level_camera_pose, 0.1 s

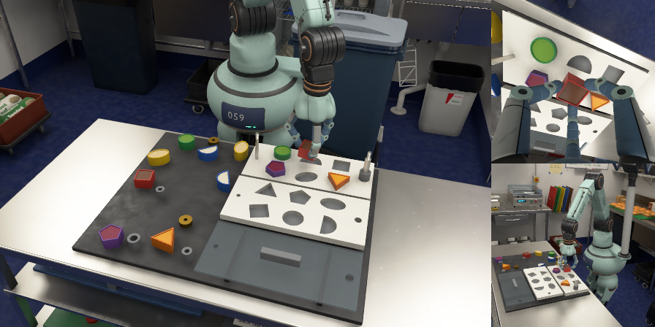R 155 609 861, -1 100 1, 90 1 -43, 40, tips 0 -26 145, 25 13 146, -26 14 146. Base. Camera 711, 0 61 79, 100 0 0
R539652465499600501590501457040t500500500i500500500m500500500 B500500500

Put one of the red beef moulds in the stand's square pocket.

R552656466500600501594501466025t500507497i485494494m515494495
